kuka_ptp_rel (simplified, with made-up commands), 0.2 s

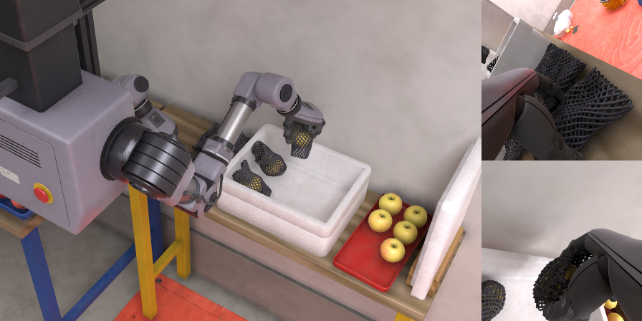R joints 30 -10 93 -28 -89 24, 599 -256 202, 0 0 -100, 87 -50 0, 56, tips 15 10 124, 24 82 125, 5 81 126, -12 43 56, -28 40 51. L joints 16 -5 90 34 -96 -96, 500 127 27, 26 -4 -97, 16 99 0, 82, tips 15 2 124, 25 -95 125, 5 -95 125, -11 -40 66, -27 -37 59. Torso joints 518. Base. Camera -650 -794 1376, 63 36 -69, 53 -85 3

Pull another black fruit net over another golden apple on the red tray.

R: PTP_REL {A1 -1.51, A2 0.24, A3 -0.90, A4 0.22, A5 2.21, A6 0.86}
R: GRIP(41.3)
L: PTP_REL {A1 -0.08, A2 -0.02, A3 0.09, A4 -0.02, A5 -0.02, A6 0.01}
L: GRIP(73.2)
L: SET_thumb({thumb_x -0.1, thumb_y -5.9, thumb_z 0.0})
L: SET_index({index_x -0.2, index_y 4.7, index_z -0.3})
L: SET_middle({middle_x 0.0, middle_y 5.1, middle_z 0.2})
